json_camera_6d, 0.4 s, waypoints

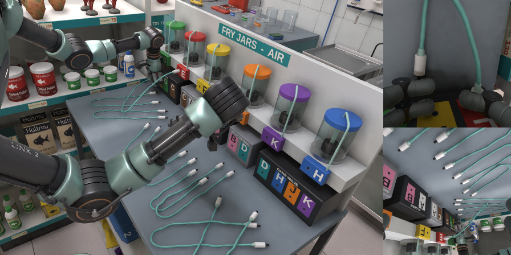R 20 -4 764, -20 21 96, -97 7 -21, 126, tips 0 -75 146, 12 74 147, -12 74 147. L -177 -211 1316, -10 64 76, -48 -70 53, 23, tips 0 20 130, 12 -20 131, -12 -20 130. Base. Camera 1516, 7 -80 -59
{"right": {"position": [0.020, -0.004, 0.764], "rotation": [0.108, 0.976, -0.189, -0.975, 0.067, -0.214], "gripper": 0.126, "thumb": [0.000, -0.075, 0.146], "index": [0.012, 0.074, 0.147], "middle": [-0.012, 0.074, 0.147]}, "left": {"position": [-0.177, -0.211, 1.316], "rotation": [-0.871, 0.313, -0.378, -0.481, -0.698, 0.531], "gripper": 0.023, "thumb": [0.000, 0.020, 0.130], "index": [0.012, -0.020, 0.131], "middle": [-0.012, -0.020, 0.130]}, "base": [0.000, 0.000, 0.000]}

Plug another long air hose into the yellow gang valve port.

{"right": {"position": [0.020, -0.004, 0.764], "rotation": [0.108, 0.976, -0.189, -0.975, 0.067, -0.214], "gripper": 0.126, "thumb": [0.000, -0.075, 0.146], "index": [0.012, 0.074, 0.147], "middle": [-0.012, 0.074, 0.147]}, "left": {"position": [-0.166, -0.184, 1.301], "rotation": [-0.818, 0.360, -0.449, -0.576, -0.529, 0.624], "gripper": 0.023, "thumb": [0.000, 0.020, 0.130], "index": [0.012, -0.020, 0.130], "middle": [-0.012, -0.020, 0.130]}, "base": [0.000, 0.000, 0.000]}
